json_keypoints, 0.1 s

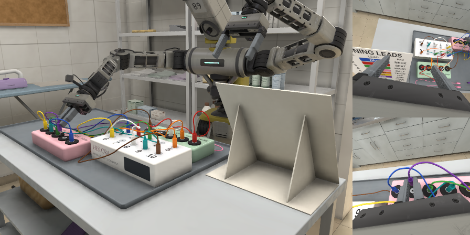R 722 -238 113, 82 0 -58, 0 -100 0, 11. L 503 283 339, 60 -16 -79, -26 -97 0, 110. Base. Camera 1294 659 388, -78 -57 -26, -58 81 -2
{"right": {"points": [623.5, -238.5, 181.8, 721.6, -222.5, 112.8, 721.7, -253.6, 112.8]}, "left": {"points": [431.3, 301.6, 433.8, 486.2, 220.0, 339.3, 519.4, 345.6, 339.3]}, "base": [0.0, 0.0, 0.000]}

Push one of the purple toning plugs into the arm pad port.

{"right": {"points": [623.2, -238.6, 180.4, 721.4, -228.2, 111.3, 721.4, -248.2, 111.3]}}
